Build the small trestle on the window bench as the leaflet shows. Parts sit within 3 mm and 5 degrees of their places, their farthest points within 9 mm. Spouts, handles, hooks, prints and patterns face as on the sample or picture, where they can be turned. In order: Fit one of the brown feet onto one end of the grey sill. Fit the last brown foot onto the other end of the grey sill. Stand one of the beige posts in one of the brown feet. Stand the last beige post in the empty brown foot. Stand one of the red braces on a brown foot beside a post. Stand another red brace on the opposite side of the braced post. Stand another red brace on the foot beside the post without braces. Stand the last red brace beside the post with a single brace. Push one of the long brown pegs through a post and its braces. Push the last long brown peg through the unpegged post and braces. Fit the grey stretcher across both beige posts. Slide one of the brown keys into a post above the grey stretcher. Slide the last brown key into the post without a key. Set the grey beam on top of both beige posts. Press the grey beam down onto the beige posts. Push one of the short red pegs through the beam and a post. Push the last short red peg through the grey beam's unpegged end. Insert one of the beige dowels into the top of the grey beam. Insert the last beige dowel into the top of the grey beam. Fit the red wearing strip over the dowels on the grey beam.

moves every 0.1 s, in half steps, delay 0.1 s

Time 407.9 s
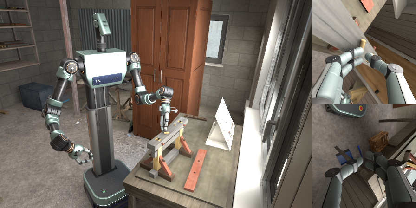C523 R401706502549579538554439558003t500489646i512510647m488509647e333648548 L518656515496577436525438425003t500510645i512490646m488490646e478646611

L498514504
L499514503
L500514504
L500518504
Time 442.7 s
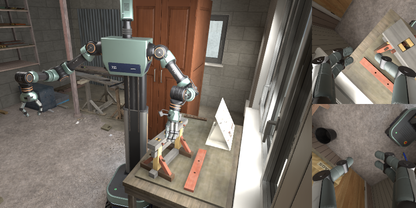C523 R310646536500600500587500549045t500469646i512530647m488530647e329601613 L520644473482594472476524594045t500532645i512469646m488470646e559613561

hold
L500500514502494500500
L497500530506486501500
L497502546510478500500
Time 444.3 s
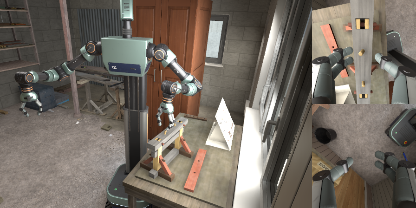C523 R310646536500600500587500549045t500469646i512530647m488530647e329601612 L517648512493600494420498560045t500532645i512469646m488470646e568609576

L501498506
hold
hold
L502510500502500498500
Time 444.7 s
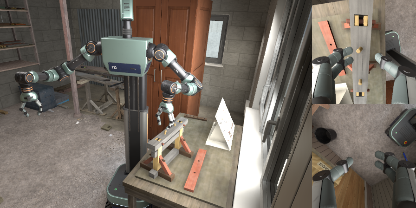C523 R310646536500600500587500549045t500469646i512530647m488530647e329601612 L516648513493600495419498559045t500532645i512469646m488470646e568609577

L502520500
L502524502503500496500
L502524502
L500522502503500496500
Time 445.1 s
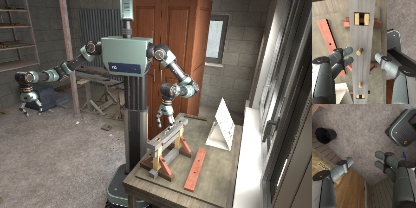C523 R310646536500600500587500549045t500469646i512530647m488530647e329601612 L517653512495600496419498559045t500532645i512469646m488470646e562615578

L499520504
L497510506500500498500
L495502509
L490498511
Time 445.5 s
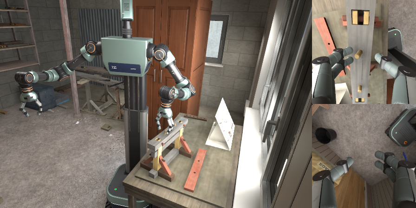C523 R310646536500600500587500549045t500469646i512530647m488530647e329601612 L516656513497600497419499558045t500532645i512469646m488470646e558619580

L491498509
hold
L500498502500500498500
L502500502
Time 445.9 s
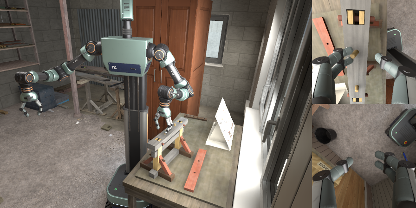C523 R309646536500600500587500549045t500469646i512530647m488530647e329601612 L514656514497600497419499558045t500532645i512469646m488470646e555621581

hold
hold
L502498502
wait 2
Lt500499500i500501500m500501500
L504498501502500500500t500495499i500504499m500504499
L506498499t500492498i500506499m500506499
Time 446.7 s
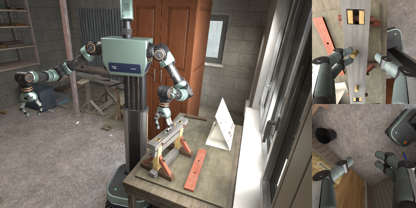C523 R310646536500600500587500549045t500469646i512530647m488530647e329601612 L514656514498600498419499558043t500530645i512470646m488471646e554621580

L506498499t500496500i500504500m500504500
L504498499500500498500t500497501i500503501m500503501
L504496499t500498501i500503501m500503501
Lt500496500i500504500m500504500
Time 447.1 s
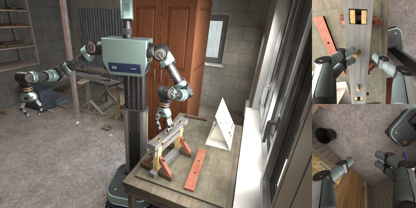C523 R310646536500600500587500549045t500469646i512530647m488530647e329601612 L515656513498600499419499558033t500525645i512475647m488475647e554621580

L504498501500500498500t500496500i500505500m500505500
L506498499t500496500i500505500m500505500
Lt500496500i500505500m500505500
L506498499502500498500t500496500i500505500m500505500
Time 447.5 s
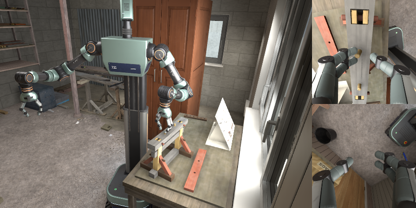C523 R310646536500600500587500549045t500469646i512530647m488530647e329601612 L516655513499600499419500558023t500520645i512480647m488480647e554621579

Lt500496500i500505500m500505500
L504498501t500501500i500501500m500501500
Lt500497499i500503499m500503499
Lt500493498i500505498m500506498
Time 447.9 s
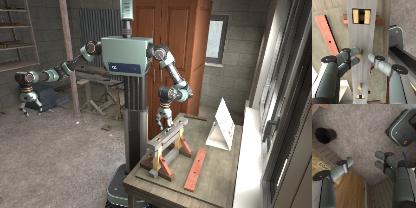C523 R310646536500600500587500549045t500469646i512530647m488530647e329601612 L517655512500600500419500558017t500518645i512484646m488484647e554621578

Lt500491498i500507498m500507498
Lt500494498
Lt500496499i500504499m500504499
Lt500502501i500499501m500500501
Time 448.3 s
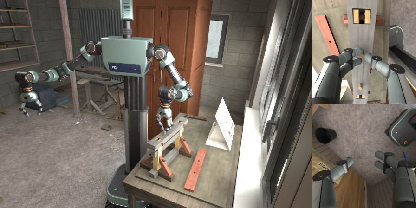C523 R310646536500600500587500549045t500469646i512530647m488530647e329601612 L517655512500600500419500558002t500509643i512490645m488490645e554621578

L502498500t500504502m500498501
L504498499
L506500499t500502501
L506500499
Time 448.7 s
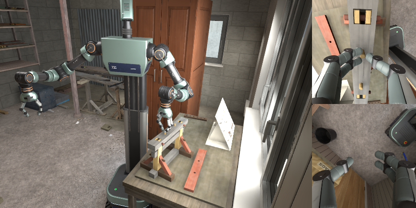C523 R309646536500600500587500549045t500469646i512530647m488530647e329601612 L517655512500600500419500558007t500513645i512489646m488488646e555621578

Lt500500501i500501501m500501501
Lt500502501i500503501m500503501
Li500504501m500504501
Lt500501500i500505500m500505500
